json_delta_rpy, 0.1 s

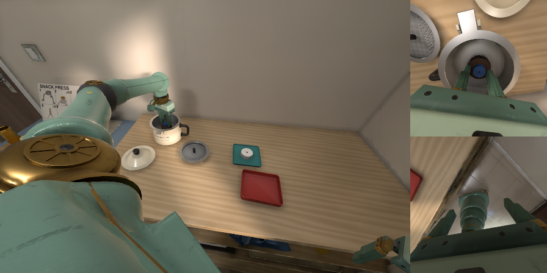R 382 -152 190, 0 0 -100, 0 -100 0, 110. L 391 677 94, -1 0 -100, -26 96 1, 36. Base. Head 48 42. Camera 107 62 577, 50 55 -67, 74 -67 0

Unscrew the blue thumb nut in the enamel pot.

{"left": {"position": {"x": 0.5, "y": 0.2, "z": -0.1}, "rotation": {"roll": 0.2, "pitch": -0.2, "yaw": 12.7}, "grip": 0.17}}
